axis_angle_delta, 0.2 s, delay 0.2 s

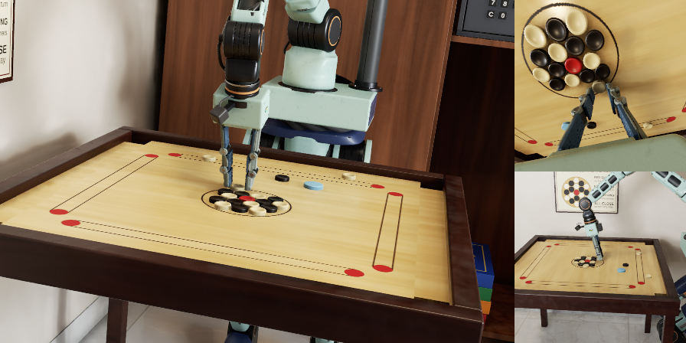R 522 -44 30, -27 0 -96, 0 -100 0, 29. Base. Camera 1981 273 428, -95 -18 -25, -22 97 11

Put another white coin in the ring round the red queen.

position: 0.3 0.0 -0.4; rotation: -0.06 -0.98 0.21 0.1; gripper: 4.6
base: 0.0 0.0 0.0
